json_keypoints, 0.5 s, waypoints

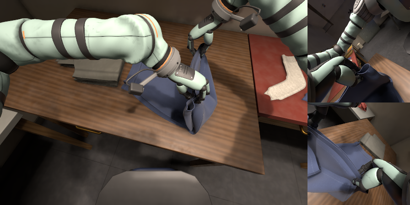R 553 -151 912, -7 -27 -96, 24 93 -28, 0, tips 14 35 103, 18 47 104, 2 47 104. L 384 -104 911, -7 -26 -96, 24 93 -27, 0, tips 11 -40 101, 17 -48 105, 2 -48 104. Base. Head 0 46. Camera 219 -2 1212, 46 0 -89, 0 -100 0
{"right": {"points": [561.9, -118.3, 1026.9, 550.8, -160.3, 914.5, 555.7, -141.7, 908.9], "thumb": [13.8, 35.4, 103.1], "index": [18.2, 46.6, 104.2], "middle": [2.0, 46.8, 103.8]}, "left": {"points": [391.9, -73.0, 1027.0, 386.1, -95.0, 908.7, 381.3, -113.6, 914.1], "thumb": [11.1, -39.8, 101.5], "index": [17.3, -48.0, 104.9], "middle": [2.2, -47.6, 104.4]}, "base": [0.0, 0.0, 0.000], "head": [0.000, 0.799]}

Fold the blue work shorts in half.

{"right": {"points": [577.2, -57.9, 1019.4, 563.1, -113.2, 913.4, 567.8, -95.5, 905.4], "thumb": [17.4, 66.6, 83.9], "index": [16.5, 26.8, 93.7], "middle": [3.6, 37.2, 98.9]}, "left": {"points": [406.1, -19.0, 1021.4, 397.7, -50.2, 905.4, 392.9, -68.4, 912.4], "thumb": [17.6, -65.2, 85.6], "index": [16.5, -25.0, 92.9], "middle": [4.4, -37.5, 99.0]}, "base": [0.1, -0.1, 0.000], "head": [-0.001, 0.796]}
